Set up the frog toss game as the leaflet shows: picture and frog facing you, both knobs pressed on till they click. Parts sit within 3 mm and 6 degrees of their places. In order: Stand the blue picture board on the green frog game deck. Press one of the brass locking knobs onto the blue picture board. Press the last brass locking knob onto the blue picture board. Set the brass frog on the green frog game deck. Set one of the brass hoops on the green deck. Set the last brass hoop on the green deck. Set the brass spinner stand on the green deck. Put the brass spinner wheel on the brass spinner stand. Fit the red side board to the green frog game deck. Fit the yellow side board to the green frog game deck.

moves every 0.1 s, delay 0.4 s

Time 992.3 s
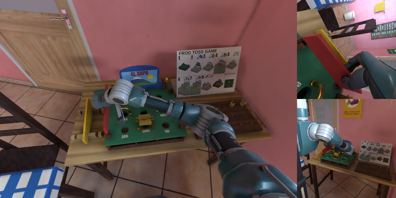C550 R444630348492583555401501483005t514535624i523555625m505555625r490543556l478542551e550602308 E492550

R499499501
hold
R499499499
hold
hold
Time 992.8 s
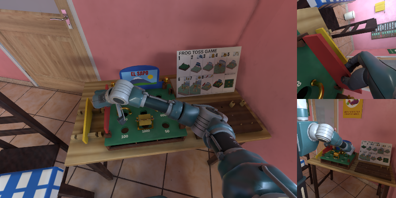C550 R444631349492583555401501483005t514535624i523555625m505555625r490543556l478542551e549603308 E492550

R498500500500501500500
R498501499502501501500
R499503497504501501500t501520492i499490496m500489494
R500505496505500500500
R500505496505500500500
R500505496504500501500
R500506496
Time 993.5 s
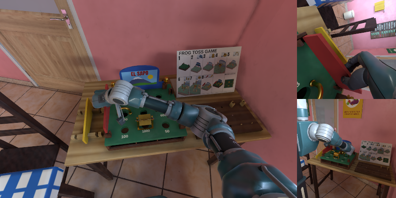C550 R444631350491582557401501484005t514535624i523555625m505555625r490543556l478542551e549603307 E492550

R500505497
R499505499500500499500
R499506499
R499506499
R500508499
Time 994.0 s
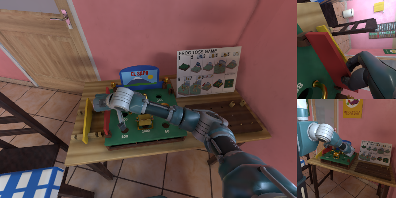C550 R444634349490578562401501484005t514535624i524555625m506555625r490543556l478542551e551606305 E492550

R499500499
hold
R499499500
Rt503521493
hold
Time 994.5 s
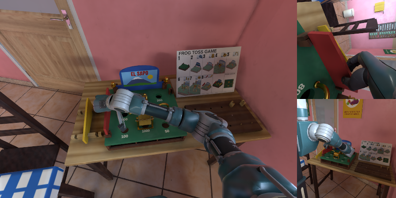C550 R444636349491578562401501484005t513535624i524555625m506554625r490543556l478542551e550607305 E492550

hold
R500492499
R500484499
R499480499
R499481498t504521492
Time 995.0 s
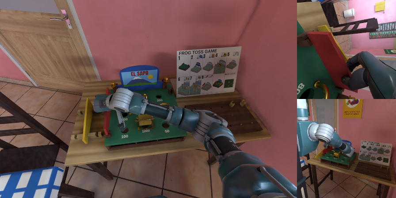C550 R444635349491578562401501484005t513535624i524555625m506554625r490543556l478542551e550607305 E492550

R499481498
R499483498
R499489499
hold
hold
